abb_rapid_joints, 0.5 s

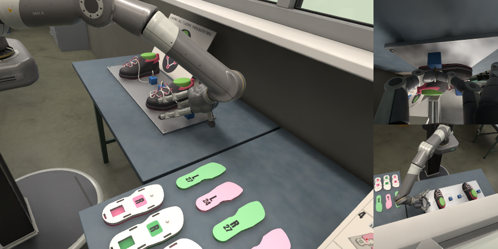R joints 47 73 -5 48 5 112 101, 594 -366 63, 19 71 -68, -95 30 4, 0, tips 0 -13 159, 30 125 157, 0 9 161, -30 123 158. Torso joints 754. Base. Camera 50 -923 532, 56 59 -58, 76 -64 9
MoveAbsJ [47.2,72.5,-5.4,48.3,5.5,111.9,100.6], vmax, fine, tool0;
g_MoveTo 0.0;
Set_thumb [0.0,-12.9,158.6];
Set_index [30.3,124.6,157.0];
Set_middle [0.0,8.6,161.0];
Set_ring [-30.3,123.4,158.2];
Set_torso [753.9];
Set_base [0.0,0.0,0.0];

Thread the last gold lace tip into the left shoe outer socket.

MoveAbsJ [47.3,73.7,-5.4,47.0,5.5,112.1,100.5], vmax, fine, tool0;
Set_thumb [0.0,-1.2,149.8];
Set_index [30.3,112.5,166.3];
Set_middle [0.0,-12.2,146.0];
Set_ring [-30.3,111.2,167.6];
